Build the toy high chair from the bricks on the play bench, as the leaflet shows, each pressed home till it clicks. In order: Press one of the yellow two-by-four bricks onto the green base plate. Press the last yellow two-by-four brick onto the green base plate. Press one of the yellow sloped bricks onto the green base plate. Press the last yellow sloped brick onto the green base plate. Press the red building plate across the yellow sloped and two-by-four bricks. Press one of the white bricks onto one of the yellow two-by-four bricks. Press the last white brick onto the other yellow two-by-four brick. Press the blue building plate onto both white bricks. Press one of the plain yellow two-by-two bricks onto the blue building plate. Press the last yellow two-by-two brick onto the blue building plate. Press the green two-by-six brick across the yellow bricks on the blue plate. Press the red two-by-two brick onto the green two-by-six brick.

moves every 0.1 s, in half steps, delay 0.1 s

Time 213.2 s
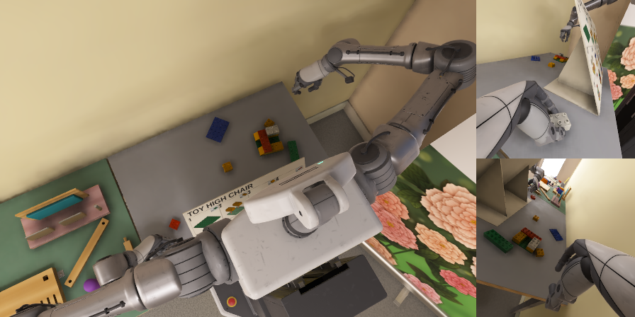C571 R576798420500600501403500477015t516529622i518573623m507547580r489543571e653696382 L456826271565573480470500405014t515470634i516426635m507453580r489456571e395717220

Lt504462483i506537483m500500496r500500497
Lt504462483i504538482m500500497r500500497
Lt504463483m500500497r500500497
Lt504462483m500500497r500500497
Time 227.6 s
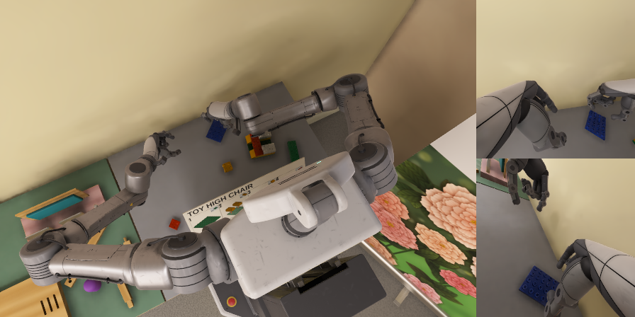C571 R493817393500600500407500537031t514518623i516583624m507547580r489543571e603750391 L455803366561573531545500411027t514479634i516419635m507453580r489457571e393733260

hold
R503498499 L504498500
hold
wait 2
R503514499
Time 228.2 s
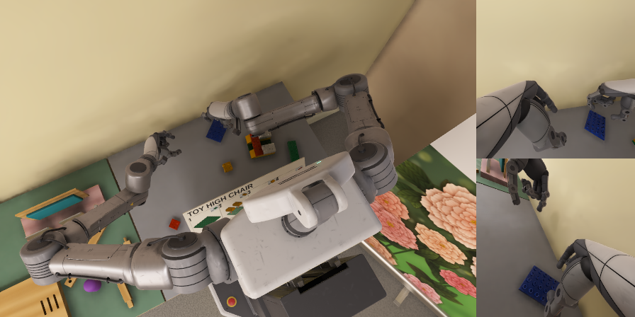C571 R493817393500600500407500537031t514518623i516583624m507547580r489543571e604750391 L455803366561573531545500411027t514479634i516419635m507453580r489457571e393733261

R503530499
R504542497
R503544499
R503538499
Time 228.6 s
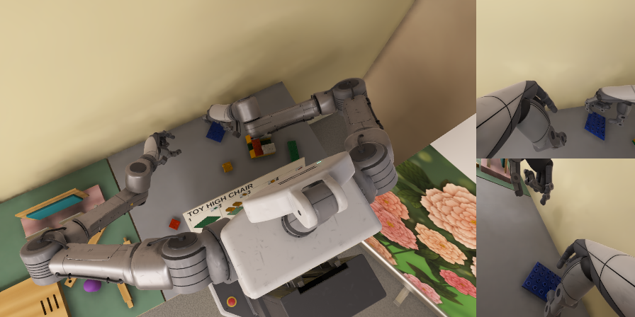C571 R493823393500600500407500537031t514518623i516583624m507547580r489543571e603753389 L455803366561573531545500411027t514479634i516419635m507453580r489457571e393733261

R501526498
R501514498
R503506499
R502502501
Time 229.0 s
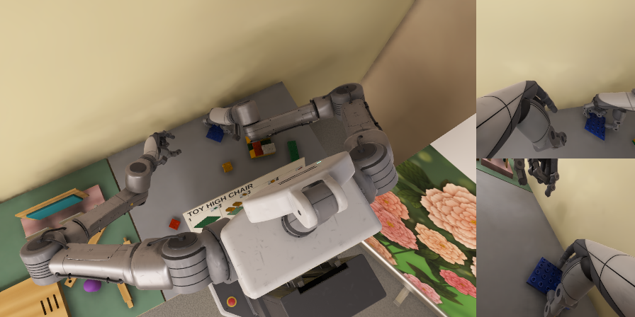C571 R493829393500600500407500537031t514518623i516583624m507547580r489543571e603757386 L455803366561573531545500411027t514479634i516419635m507453580r489457571e393733261

hold
R503500499
Ri500501501
Rt500502500i500499500
Rt501505499i501495499
hold
Rt500499500
Rt500502500
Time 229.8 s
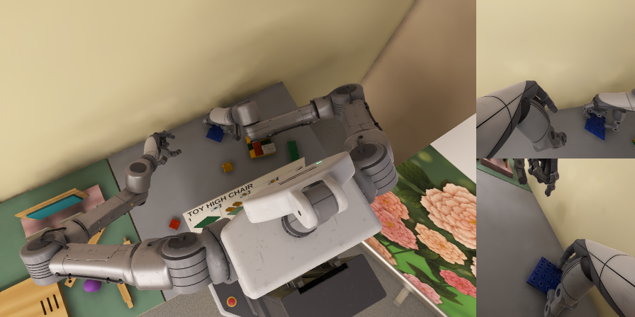C571 R493829393500600500407500537029t515519622i517581624m507547580r489543571e603757386 L455803366561573531545500411027t514479634i516419635m507453580r489457571e393733261

Rt500506500i500493499m500500498r500501497
Rt501511499i501491498m500500496r500500497
Rt500510498i501491497r500500497
Rt501511497i502490497m500500497r500500497
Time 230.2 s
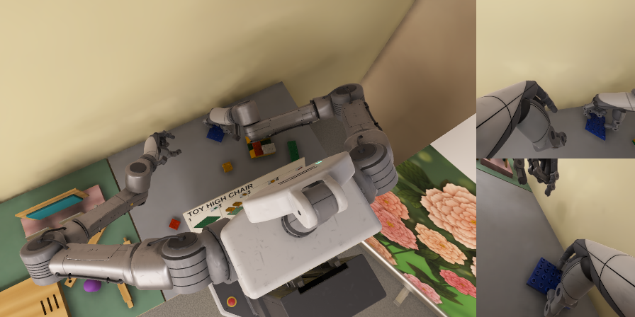C571 R493829393500600500407500537028t515519623i517580624m507547578r489544569e603757386 L455803366561573531545500411027t514479634i516419635m507453580r489457571e393733261

Rt501510497m500500497r500500497
Rt501510497m500500497r500501497
Rt500510498i501490497m500500497r500501497
Rt500510498m500500497r500501497
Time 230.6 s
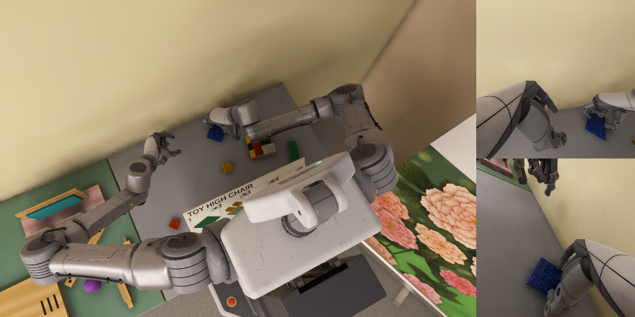C571 R493829393500600500407500537028t515519622i517580623m507547573r489544565e603757386 L455803366561573531545500411027t514479634i516419635m507453580r489457571e393733261

R503496499
R503478499t501511498m500501497r500501497
R505454498500498500500t501511498
R518430491500488500500t501510498m500501498r500501498
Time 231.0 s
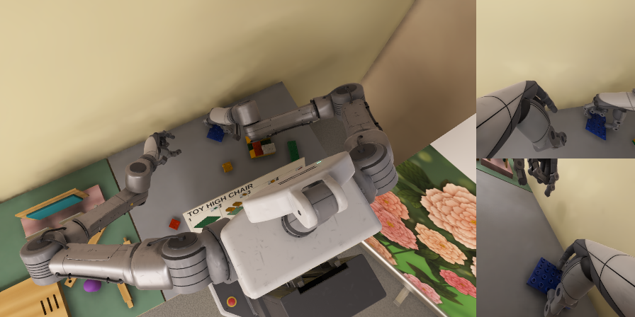C571 R493827393500600500407500537028t515519622i517580623m507547570r489545562e603756387 L455803366561573531545500411027t514479634i516419635m507453580r489457571e393733261

R535418484500478500500
R559426476500468500500
R578446470500464500500t501511498
R589466466500462500500t501510498e572418516
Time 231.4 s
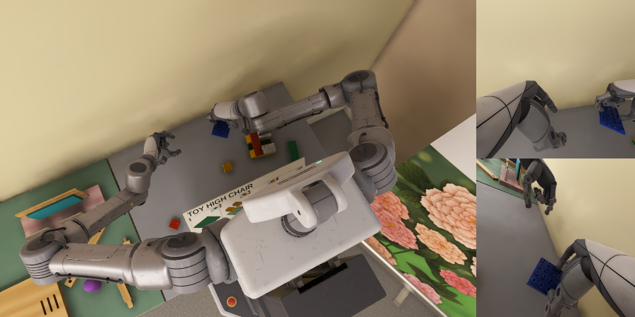C571 R500813390500600501403500523029t515519622i517580623m507548568r489546560e611744392 L455803366561573531545500411027t514479634i516419635m507453580r489457571e393733261

R591478465497462501500
R595488463498462499500t501510498
R596494461498464499500t501511498
R593502462498468499500t501511498
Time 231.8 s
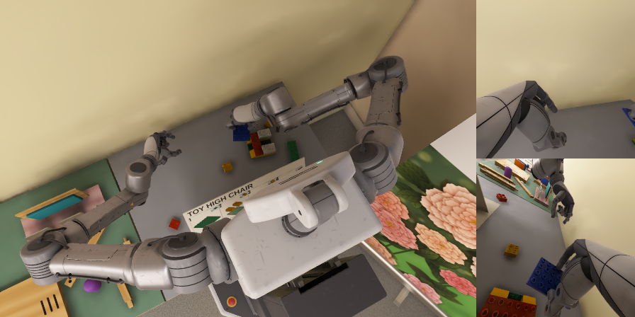C571 R518807383499600502400499497029t515519622i517580623m507548568r489546560e626729394 L455803366561573531545500411027t514479634i516419635m507453580r489457571e393733261

R584510466498474499500t501510498
R556518477498484499500
R529524488t501510498
R510520494t501511498
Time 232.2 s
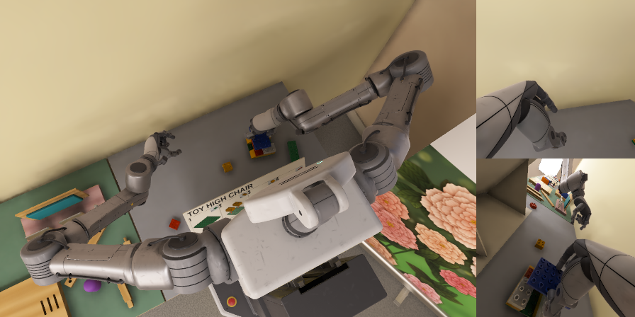C571 R535809377499600501402499479029t515519622i517580623m507548568r489546560e637720391 L455803366561573531545500411027t514479634i516419635m507453580r489457571e393733261

R504512497t501511498
R504504497t501510498
Rt501510498
Rt501510498
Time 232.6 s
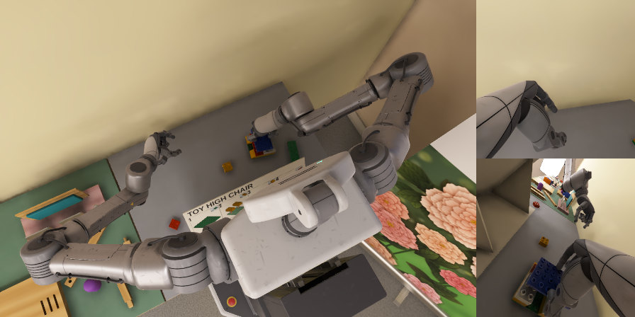C571 R536812376499600501402499478028t515519622i517580623m507548568r489546560e637721390 L455803366561573530545500411027t514479634i516419635m507453580r489457571e393733261

Rt501511498
Rt501511498
Rt501510498
Rt501510498
Rt501510498
Rt501511498
Rt501511498
R505502498t501510498
R515508501499500502500t501510498
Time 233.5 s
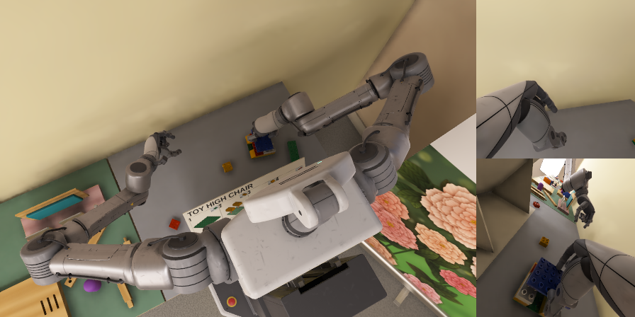C571 R536812376499600501402499478028t515519622i517580623m507548568r489546560e637721390 L455803366561573531545500411027t514479634i516419635m507453580r489457571e393733261

R520512501t501510498
R520510501t501511498
R513508502t501511498
R506506501t501510498
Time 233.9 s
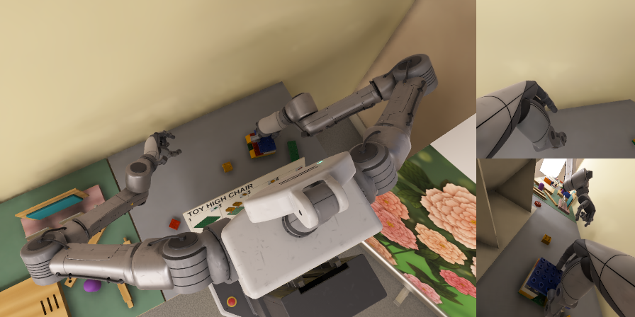C571 R540815377499600500402499478028t515519622i517580623m507548568r489546560e640721389 L455803366561573531545500411027t514479634i516419635m507453580r489457571e393733261

R501504498t500510498
R498504499t501510498
R498504499t501511498
R501506498t501511498
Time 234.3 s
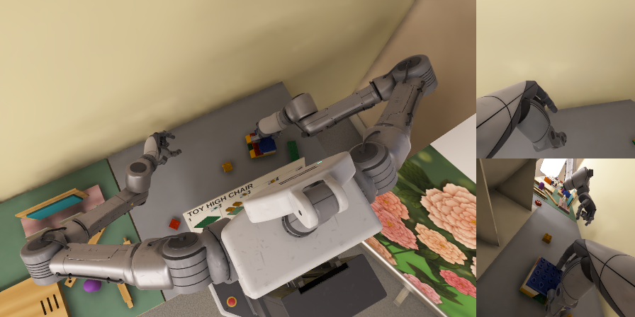C571 R539816377499600500402499478028t515519622i517580623m507548568r489546560e640722389 L455803366561573531545500411027t514479634i516419635m507453580r489457571e393733261

R501508498t500510498
R501512498t500510498
R501516498t500510498
R503522499499500502500t500511499
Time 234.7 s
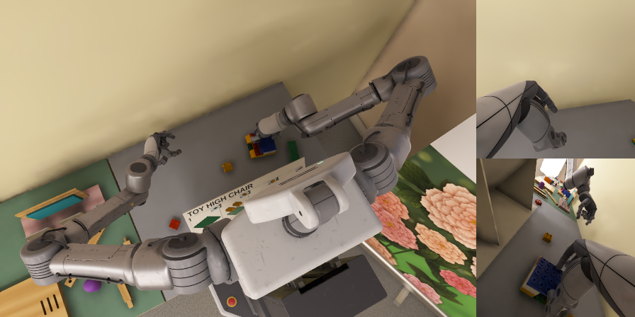C571 R539817377498600500402498478029t515519621i517580623m507548568r489546560e639723389 L455803366561573531545500411027t514479634i516419635m507453580r489457571e393733261

R503526499
hold
hold
hold
R504512497
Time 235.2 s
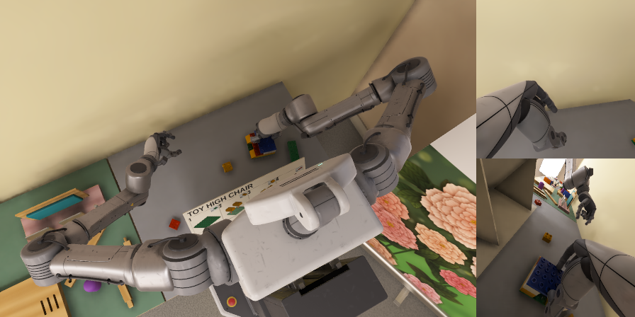C571 R539817377498600500402498478030t514518620i517579622m507548568r489546560e639723389 L455803366561573531545500411027t514479634i516419635m507453580r489457571e393733261

R504500497501498498500t500512501
R504494497t500511500
R501490498500500500500t500511499
R502490496t500510498
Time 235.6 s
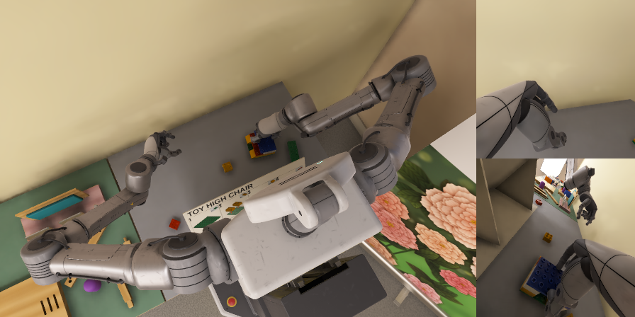C571 R539817377499600500403499478029t515519622i517580623m507548568r489546560e639722389 L455804366561573530545500411027t514479634i516419635m507453580r489457571e393733261

Rt500510498
R499498497t500510498
R498500499t500510498
R499502497t500510498
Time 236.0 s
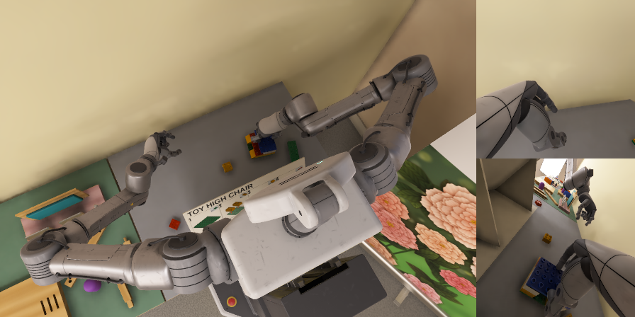C571 R539816377499600500402499478029t515519622i517580623m507548568r489546560e640722389 L455803366561573531545500411027t514479634i516419635m507453580r489457571e393733261

R502500496t500510498
Rt500510498
R504498497t500510498
R504500500t500510498
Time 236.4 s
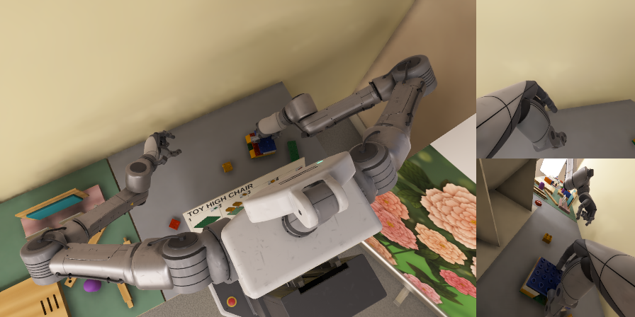C571 R539816377499600500402499478029t515519622i517580623m507548568r489546560e640722389 L455803366561573530545500411027t514479634i516419635m507453580r489457571e393733261

R502500501t500510498
R499500502t500510498
Rt500510498
R498498499t500510498
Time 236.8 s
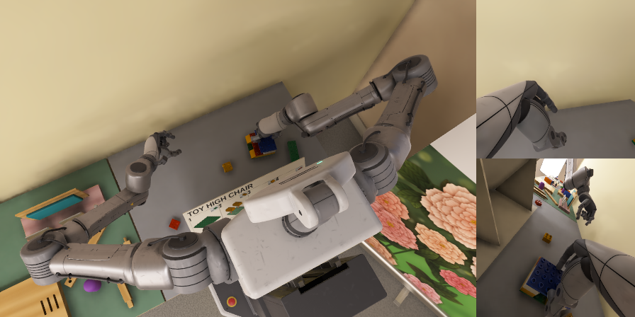C571 R540816377499600500402499478029t515519622i517580623m507548568r489546560e640722389 L455803366561573530545500411027t514479634i516419635m507453580r489457571e393733261

Rt500510498
R499500497t500510498
R500500496t500510498
R502502496t500510498
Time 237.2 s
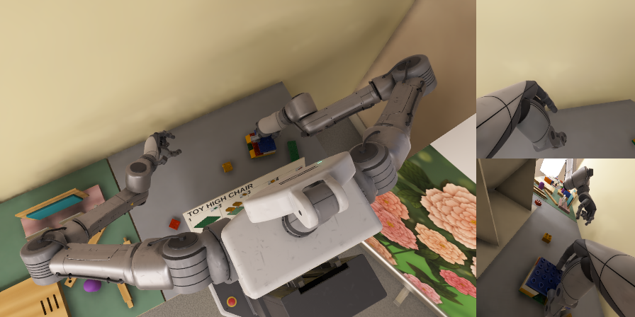C571 R539816377499600500402499478029t515519622i517580623m507548568r489546560e639722389 L455803366561573531545500411027t514479634i516419635m507453580r489457571e393733261

R502504496t500510498
R503510499t500510498
R501514498t500510498
R503520499499500502500t500510499
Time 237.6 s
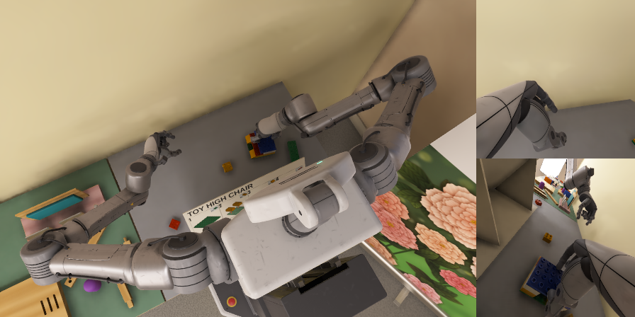C571 R539817377499600500402499478029t515519622i517580623m507548568r489546560e639722389 L455803366561573531545500411027t514479634i516419635m507453580r489457571e393733261

R503524499t500511499
R503524499
hold
hold
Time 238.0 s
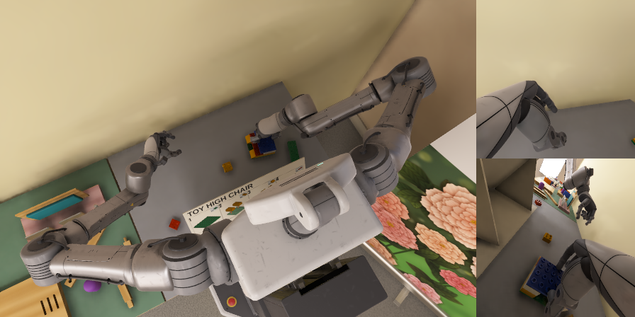C571 R539817377498600500402498478030t514518620i517579622m507548568r489546560e639723389 L455803366561573531545500411027t514479634i516419635m507453580r489457571e393733261

R504506500
R505492498501500498500
R503486499
R499482497t500510499
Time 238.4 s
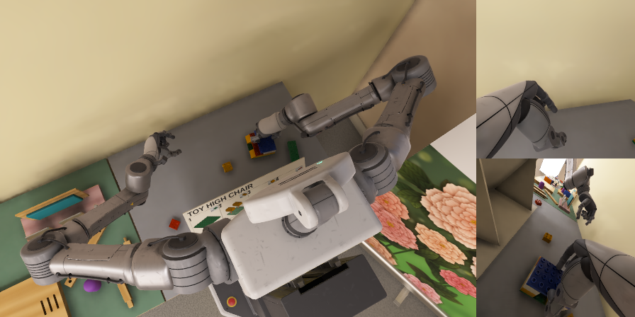C571 R539816377499600500402499478029t515519622i517580623m507548568r489546560e639722389 L455804367561573530545500411027t514479634i516419635m507453580r489457571e393733261

R492480494t500510498
R486482493t500510498
R485484495t500510498
R488486496t500510498
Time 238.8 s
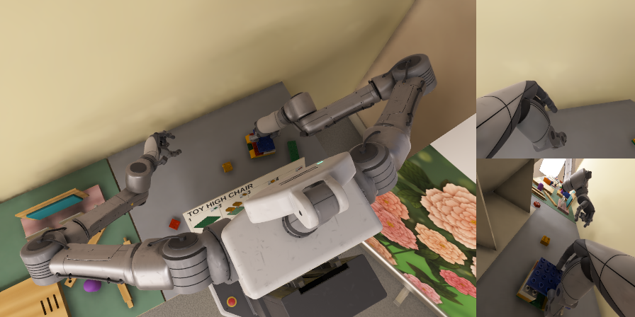C571 R537813376499600500402499478029t515519622i517580623m507548568r489546560e639721389 L455803366561573531545500411027t514479634i516419635m507453580r489457571e393733261

Rt500510498
R499494497t500510498
Rt500510498
Rt500510498
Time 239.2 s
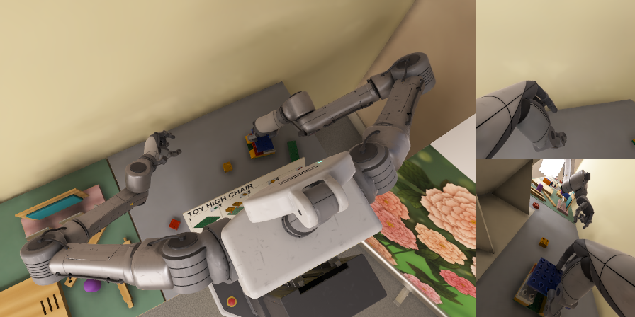C571 R536811376499600500402499478029t515519622i517580623m507548568r489546560e638721390 L455803366561573531545500411027t514479634i516419635m507453580r489457571e393733261

Rt500510498
Rt500510498
Rt500510498
Rt500510498
Rt500510498
Rt500510498
R501500498t500510498
R508508502t500510498
R516514504t500510498
R517516502498500499500t500510498
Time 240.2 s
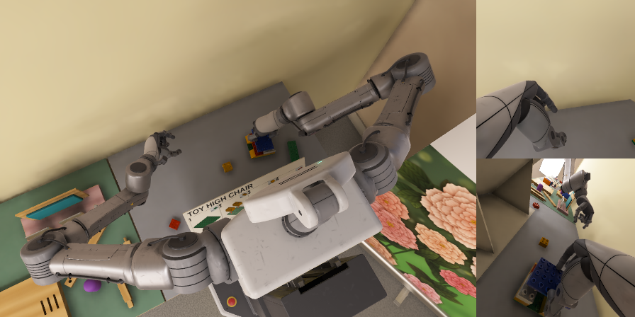C571 R537812376499600500402499478029t515519622i517580623m507548568r489546560e638721390 L455803366561573531545500411027t514479634i516419635m507453580r489457571e393733261

R513512500t500510498
R506508501t500510498
R503506499t500510498
R501504498t500510498
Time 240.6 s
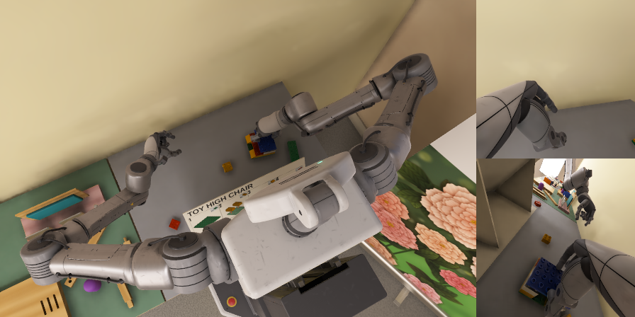C571 R539815377499600499402499478029t515519622i517580623m507548568r489546560e639721389 L455803366561573531545500411027t514479634i516419635m507453580r489457571e393733261

R502504496t500510498
Rt500510498
R503500499t500510498
R502498501t500510498
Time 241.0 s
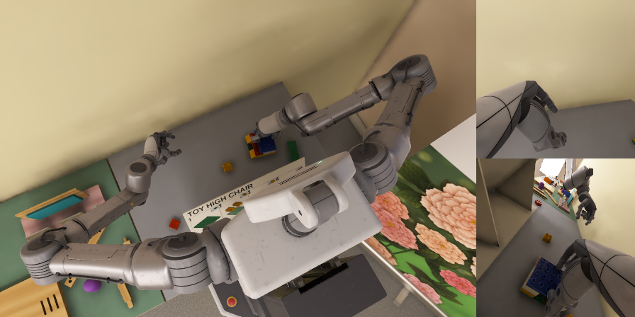C571 R539816377499600499402499478029t515519622i517580623m507548568r489546560e639722389 L455803366561573531545500411027t514479634i516419635m507453580r489457571e393733261

Rt500510498
R498500499t500510498
Rt500510498
R496498498t500510498
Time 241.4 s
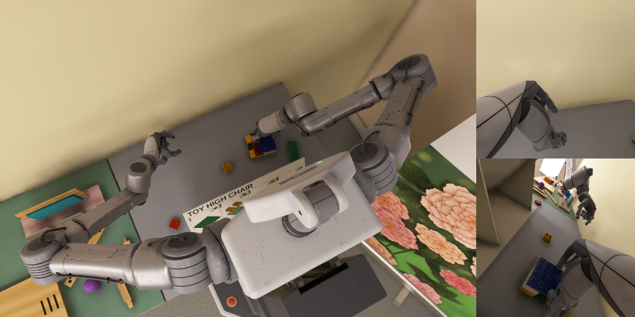C571 R539816377499600499402499478029t515519622i517580623m507548568r489546560e639721389 L455803366561573531545500411027t514479634i516419635m507453580r489457571e393733261

R497498496t500510498
R500498496t500510498
R503500495t500510498
R504500496t500510498
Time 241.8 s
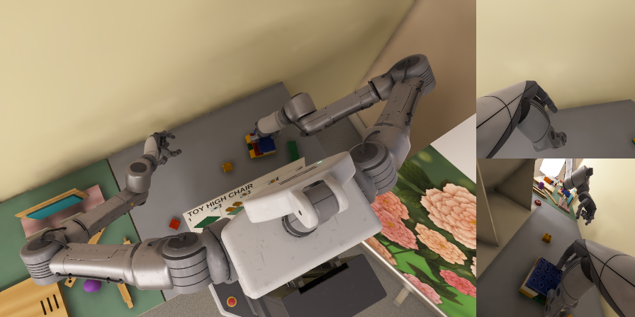C571 R539816377499600499402499478029t515519622i517580623m507548568r489546560e639722389 L455803366561573530545500411027t514479634i516419635m507453580r489457571e393733261

Rt500510498
R503500499t500510498
R500504500t500510498
R500510500t500510498
